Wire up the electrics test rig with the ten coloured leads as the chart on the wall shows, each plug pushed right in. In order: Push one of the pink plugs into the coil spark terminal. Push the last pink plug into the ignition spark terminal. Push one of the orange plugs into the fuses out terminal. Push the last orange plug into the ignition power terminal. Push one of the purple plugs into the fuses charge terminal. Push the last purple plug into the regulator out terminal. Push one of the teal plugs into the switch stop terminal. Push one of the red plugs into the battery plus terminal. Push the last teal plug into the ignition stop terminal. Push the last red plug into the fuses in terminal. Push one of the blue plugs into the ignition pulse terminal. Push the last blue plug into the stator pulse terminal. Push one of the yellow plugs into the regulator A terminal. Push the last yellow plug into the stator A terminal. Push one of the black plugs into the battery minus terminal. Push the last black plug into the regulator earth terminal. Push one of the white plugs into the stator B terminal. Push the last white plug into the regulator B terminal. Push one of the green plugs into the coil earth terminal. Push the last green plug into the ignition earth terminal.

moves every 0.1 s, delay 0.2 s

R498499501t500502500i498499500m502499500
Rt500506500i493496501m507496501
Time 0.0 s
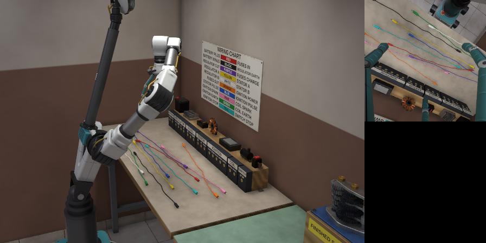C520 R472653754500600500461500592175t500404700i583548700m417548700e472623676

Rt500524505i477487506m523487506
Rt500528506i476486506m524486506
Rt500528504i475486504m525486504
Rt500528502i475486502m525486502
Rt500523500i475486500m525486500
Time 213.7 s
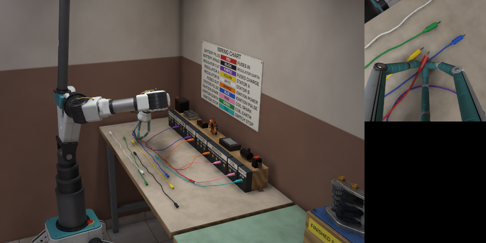C520 R433736840474593525569500572004t500482698i505502700m498502699e467645737

R508482519500532500500
R509486522500537500500
R509489523500539500500
R509489524500540500500
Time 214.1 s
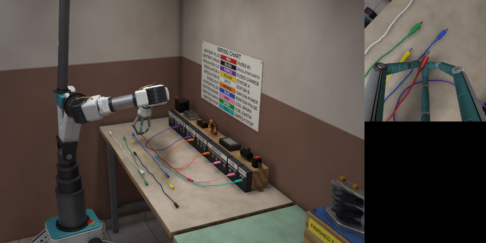C520 R436729845481593531585500552004t500482698i505502700m498502699e465639738

R509488525500540500500e489465525
R508488524500541500500
R509489526500541500500
R510490530500541499500
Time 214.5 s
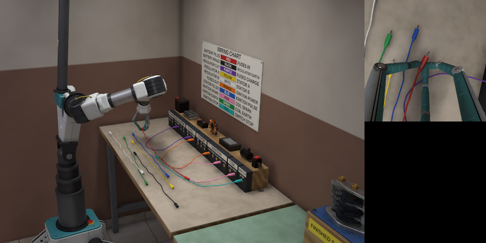C520 R440726853496593536599500511004t500482698i505502700m498502699e463629744

R512491535500541499500e479471550
R514493542500540499500e477476557
R518495549501540500500e475484563
R522497558501541500500
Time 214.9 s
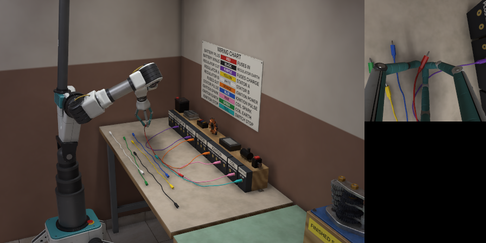C520 R445723862512593533594500466004t500482698i505502700m498502699e457618758

R525499565501541499500
R527500570500541499500
R527503569500538499500t500518494i473486485m524486487
R528507563501533499500t500521493i470484483m527484485
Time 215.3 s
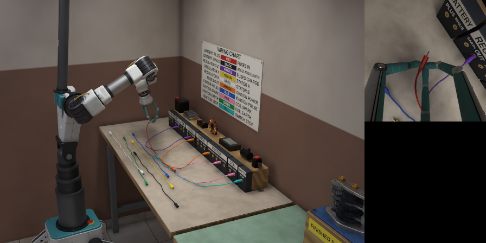C520 R453723880525594525570500428004t500482698i505502700m498502699e449614780

R527513552501526499500t500523492i467482481m530482483e485549553
R526518536501516499500t500524491i466481480m531482482
R522519520e504544518
R514513508501503499500t500522492i467483481m529483483e506529508
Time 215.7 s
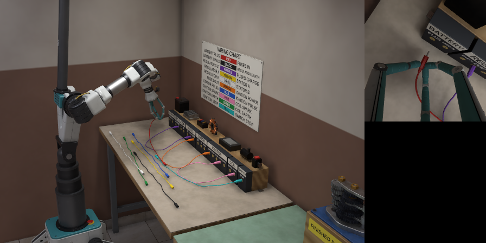C520 R463726899533594513540499408004t500482698i505501700m498502699e440625803

R506506503t500516495i474487486m522486488
hold
Ri474486487
R499499500
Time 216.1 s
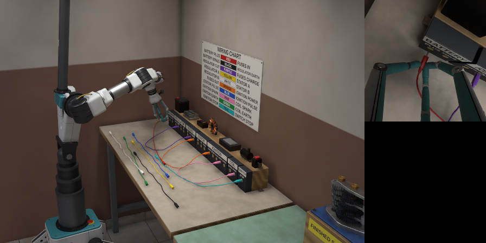C520 R468730902533593512536500407004t500482698i505502700m498502699e441635808

hold
hold
R501499501500501500500
R503499503500503500500t500519494i471484484m525484486
R506499505t500520493i470484483m526484485
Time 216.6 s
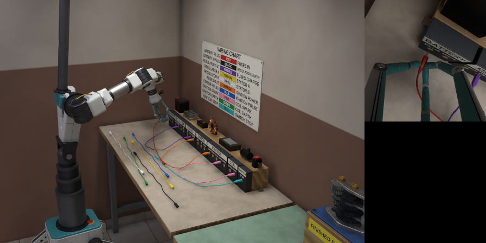C520 R468730902534593513536500407004t500482698i505502701m498502699e441636807

R509499505
R511499505
R511500504
R507502502502500496500t500523492i467482481m530482482
